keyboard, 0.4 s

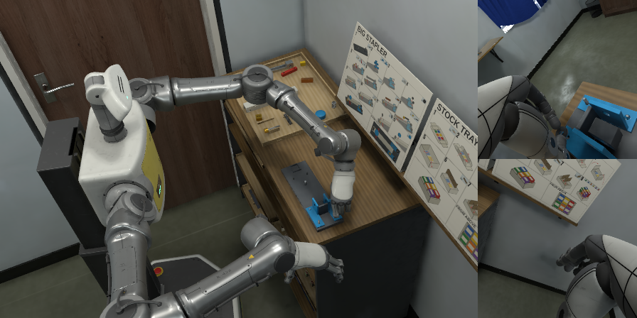R 30 1175 693, 0 100 0, 100 0 8, 104, tips 9 -10 133, 25 112 135, 7 113 135, -11 113 131. L 139 1379 1037, -1 100 1, 16 -1 99, 2, tips 18 -39 123, 19 -66 124, 7 -48 73, -11 -44 65. Base. Camera 1428, -10 72 68, 99 13 0

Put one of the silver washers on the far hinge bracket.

L> f3 x2
